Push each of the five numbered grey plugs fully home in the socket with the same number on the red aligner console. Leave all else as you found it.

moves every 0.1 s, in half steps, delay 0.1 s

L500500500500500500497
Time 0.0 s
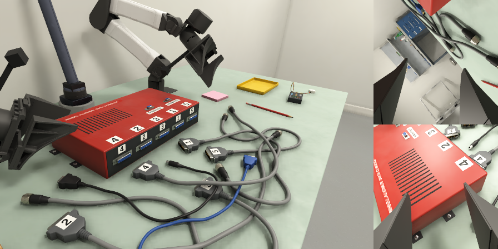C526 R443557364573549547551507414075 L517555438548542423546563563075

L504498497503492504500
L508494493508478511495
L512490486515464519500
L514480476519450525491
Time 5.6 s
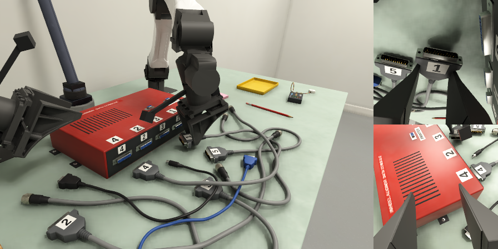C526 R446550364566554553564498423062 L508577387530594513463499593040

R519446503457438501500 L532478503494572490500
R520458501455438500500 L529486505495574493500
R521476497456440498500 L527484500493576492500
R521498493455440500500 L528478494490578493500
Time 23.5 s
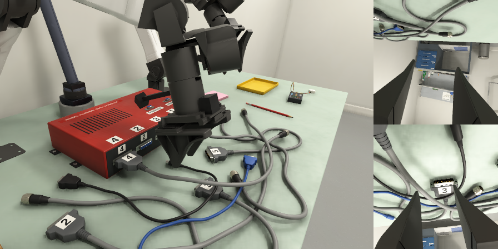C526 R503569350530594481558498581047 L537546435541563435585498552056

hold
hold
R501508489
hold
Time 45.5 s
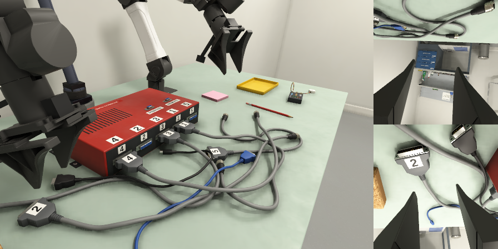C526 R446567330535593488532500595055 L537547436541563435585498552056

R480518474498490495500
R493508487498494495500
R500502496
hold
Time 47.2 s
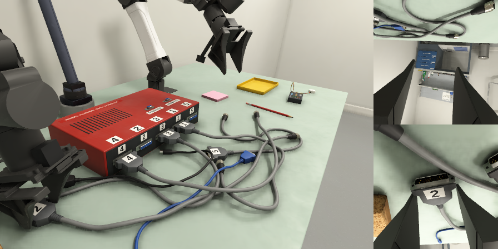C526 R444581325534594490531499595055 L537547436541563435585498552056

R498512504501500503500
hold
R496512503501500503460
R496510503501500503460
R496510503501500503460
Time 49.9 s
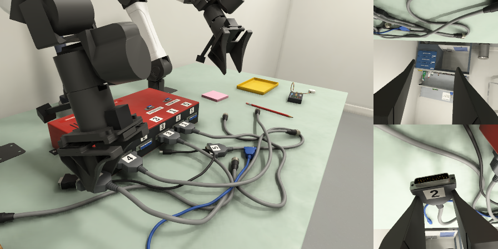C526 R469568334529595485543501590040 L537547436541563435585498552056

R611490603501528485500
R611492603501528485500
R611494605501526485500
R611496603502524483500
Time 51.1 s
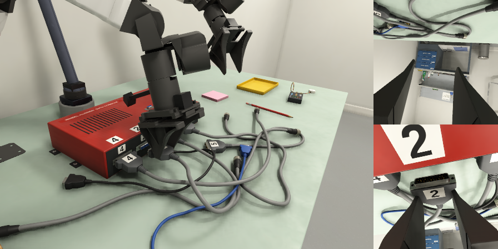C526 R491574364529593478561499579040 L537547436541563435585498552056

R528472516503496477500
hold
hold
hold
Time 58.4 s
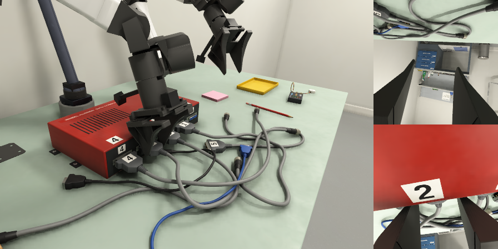C526 R486574370532593482559495581052 L537547436541563435585498552056

R535440515499472502491
R559456530499458497500
R586470543499444493490
R601480553498436490497
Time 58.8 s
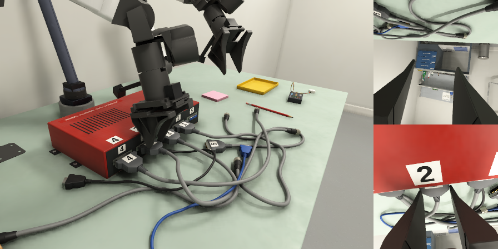C526 R487569370531594483554498584037 L537547436541563435585498552056

R600504559496428494500
R599518561495426497500
R602518560495424497500
R603516558496424494500
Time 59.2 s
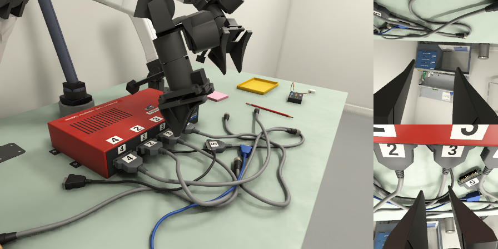C526 R501566376540591490533496594034 L537547436541563435585498552056

R602518556496426494500
R592528553496430496500
R584538551495436497500
R568542543496448500500
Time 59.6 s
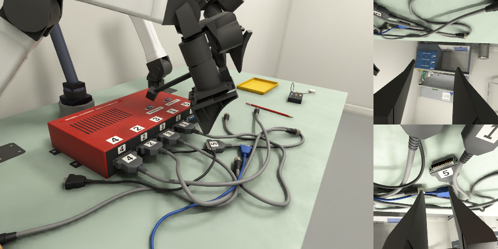C526 R516566383546589501505496600034 L537547436541563435585498552056

R547542535496460503500
R526532524
R510522516497484505500
hold
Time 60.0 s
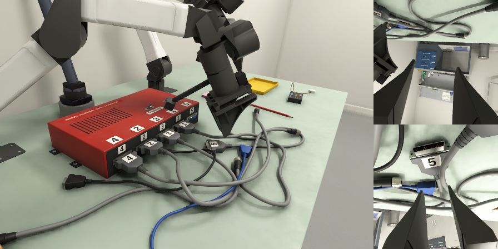C526 R526570388548587509486498599034 L537547436541563435585498552056

R495510509500494504500
R495512509500496504500
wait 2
R504520496501500507500
R515526483503504508500
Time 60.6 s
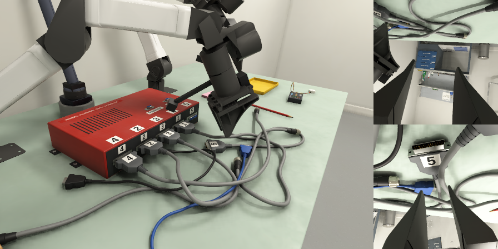C526 R527570388548587509484498599034 L537547436541563435585498552056

R529532479505506507500
R536538478506508505500
R533546479504508504500
R527552482505508503500
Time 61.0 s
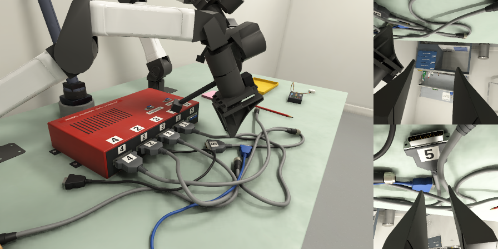C526 R531569387550586510485497599034 L537547436541563435585498552056

R510558489504506506500
R503546495502504505500
R503538495
R499538493500502504500
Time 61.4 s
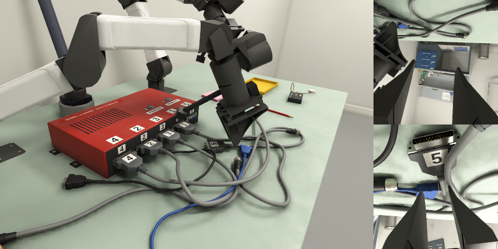C526 R533575386548587510487495599034 L537547436541563435585498552056

hold
hold
R500530491498502504480
hold
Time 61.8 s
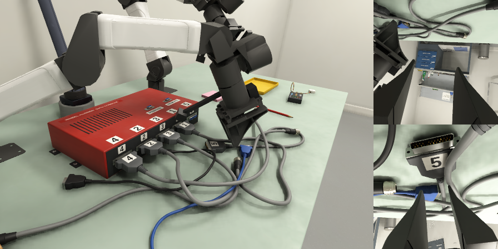C526 R533576386548587511487495599034 L537547436541563435585498552056

hold
hold
hold
hold
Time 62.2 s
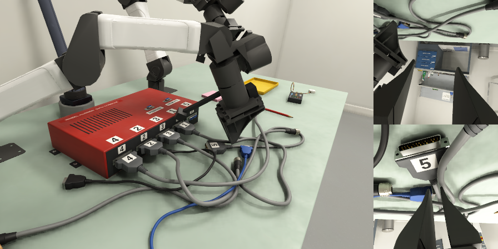C526 R532576387547587513486493599014 L537547436541563435585498552056

R502498487496504500500
R502472492497502496500
R503466490496502496500
R505462489494504495500
hold
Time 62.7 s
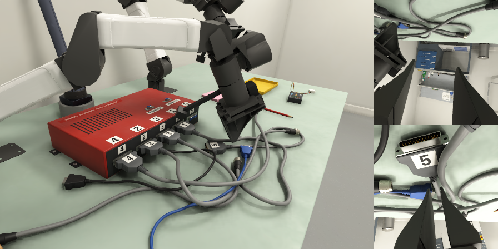C526 R533574387548587513486493599014 L537547436541563435585498552056

hold
hold
R493510492
hold
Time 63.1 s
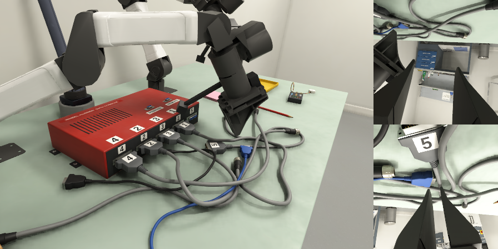C526 R534569387551585511487495599014 L537547436541563435585498552056

hold
R496530496497502505500
R494548495496502507500
R494558495498502508500
R494560495498502508500
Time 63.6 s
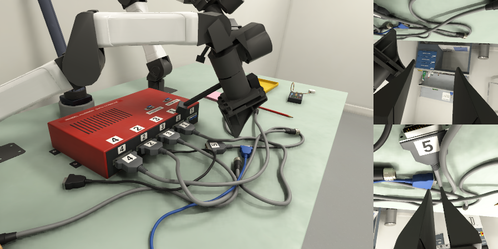C526 R533572387549586511487495599014 L537547436541563435585498552056

R497538496
R508516497499500497500
R510506498
hold
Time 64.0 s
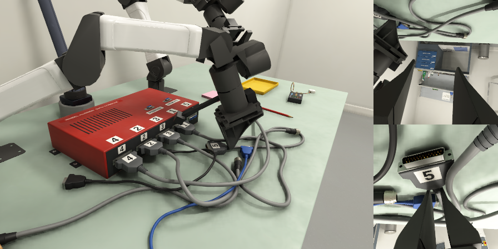C526 R531578386545588510487495599014 L537547436541563435585498552056

hold
R507504499499500497505
R507506499
R507510499
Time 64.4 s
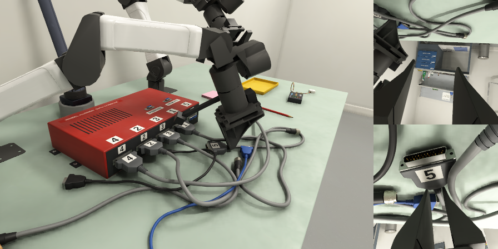C526 R532578386546588510487495599019 L537547436541563435585498552056

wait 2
R513506505503500495503
R515504510504498493500
R512514511504498496500
R507524508503498499500
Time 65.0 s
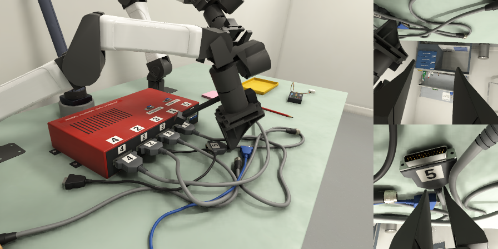C526 R532578386546588510487495599022 L537547436541563435585498552056

R505524507
R504524506
hold
hold
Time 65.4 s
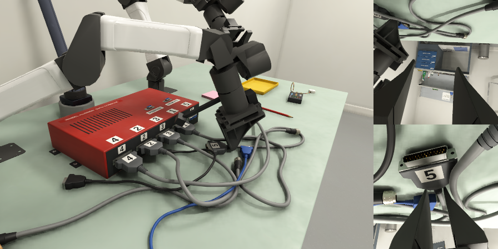C526 R532579387546588510487495599022 L537547436541563435585498552056

hold
hold
hold
hold
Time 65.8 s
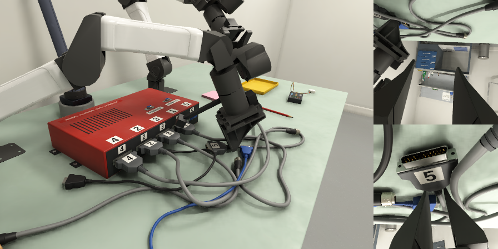C526 R533580387547588510487495599022 L537547436541563435585498552056

hold
R498516504504498502478
hold
R498516504
hold
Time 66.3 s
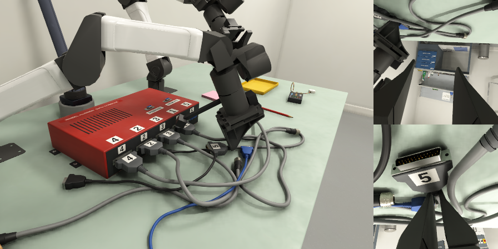C526 R533580387547588511487495599010 L537547436541563435585498552056

hold
hold
hold
R489488490 L490494493492498512500
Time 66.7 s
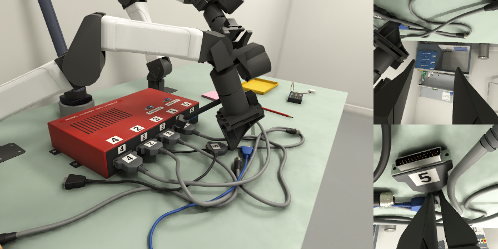C526 R533580387547588511487495599010 L537547436541563435585498552056

R484460478 L481494488486494527500
R479430478508500502500 L473492482479488541500
R478404482515504501500 L466490478475486554503
R469396491525512504500 L463486477473484563500
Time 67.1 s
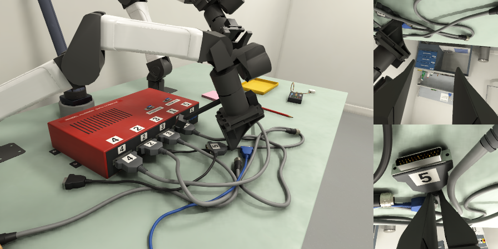C526 R532579386547588512487494599010 L535547435538564433584506554059

R466392505538520505500 L460482473471482566500
R468390520549526505500 L456482471468482567500
R467400530560530506500 L456480471468482569500
R466414537564530510500 L456480471468482569500
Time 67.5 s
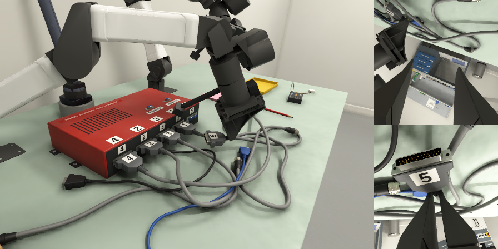C526 R530570385546587519493482598010 L532546432528564429576530557059

R469422538567532509500 L458480472467482571503
R478418538569532506500 L458484472468482571500
R484408537568532503500 L455488473469482570500
R486400536568530498500 L458488472469484570500
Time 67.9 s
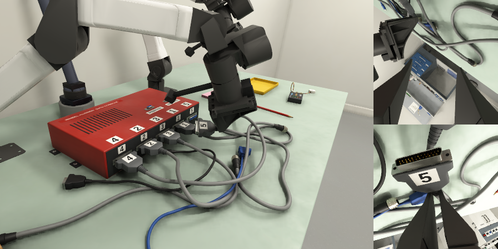C526 R524567388541585533508460591010 L528546429517561423560556558062

R492396534569530497500 L460488473468484569500
R494400530569530497500 L460490473467482571500
R494406526568528498500 L460492473468482573503
R495410524568528498500 L463490472466482572500
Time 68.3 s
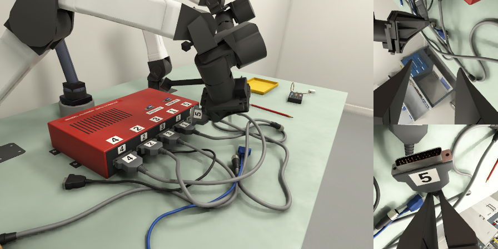C526 R521562391543577547522441578010 L523544427508555417540575553062

R495412520568528498500 L467484472466482568500
R493410519568528498500 L471474472464482562500
R494408517568528498500 L471468474463484560500
R494404517571528498500 L469466473464486558500
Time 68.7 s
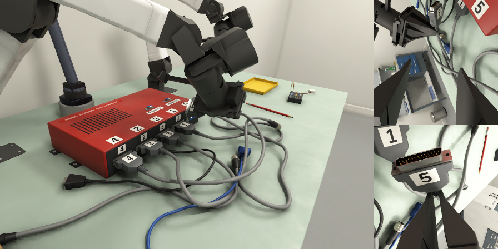C526 R518559393546568558535427558010 L519544424501546411513588546065

R493402514571528498500 L468462470465488556500
R491402513571528498500 L468458470466488554503
R490400511569526497500 L470458471466488554500
R491400509569526497500 L471460472466488554500
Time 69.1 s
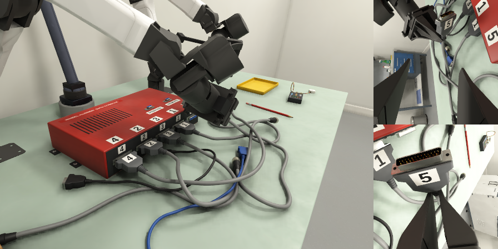C526 R516555394551555566546418533010 L515542421497535406488593535068

R492400507568526494500 L472462475467488553500
R488402505567526496500 L473466473469486549500
R484404505567526496500 L472470470471486544500
R478410512564524497500 L471480463476486530500
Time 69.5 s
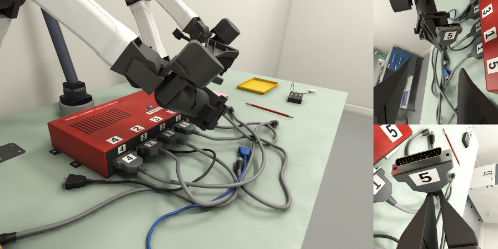C526 R513551395557541571553415506010 L510541418496524403464590523068

R476414517560520497500 L472492457484488519500
R478426518549516496500 L477506457492490512500
R482440513536514496500 L483514462498492508500
R487448512 L491516473500494504500
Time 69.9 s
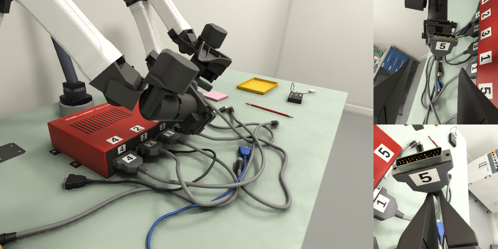C526 R510549396563529572557420482010 L505541413495517402452586517068

R491456509512506490500 L496518485502496505500
L499518493
hold
hold
